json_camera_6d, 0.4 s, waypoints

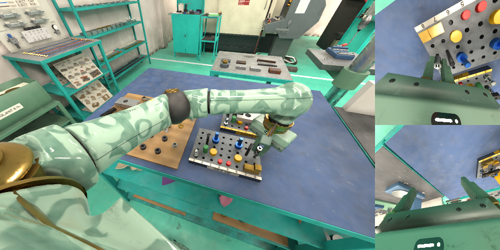R 497 94 279, 26 32 91, -84 -39 38, 110. L 249 89 477, -1 71 71, -57 -58 58, 17. Base. Camera 1323, 0 -70 -71
{"right": {"position": [0.497, 0.094, 0.279], "rotation": [-0.474, 0.863, -0.174, -0.842, -0.387, 0.376], "gripper": 0.110}, "left": {"position": [0.249, 0.089, 0.477], "rotation": [-0.818, 0.403, -0.409, -0.575, -0.581, 0.576], "gripper": 0.017}, "base": [0.000, 0.000, 0.000]}

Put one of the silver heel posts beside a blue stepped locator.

{"right": {"position": [0.497, 0.094, 0.279], "rotation": [-0.474, 0.863, -0.174, -0.842, -0.386, 0.376], "gripper": 0.110}, "left": {"position": [0.249, 0.090, 0.478], "rotation": [-0.818, 0.403, -0.409, -0.575, -0.581, 0.577], "gripper": 0.000}, "base": [0.000, 0.000, 0.000]}
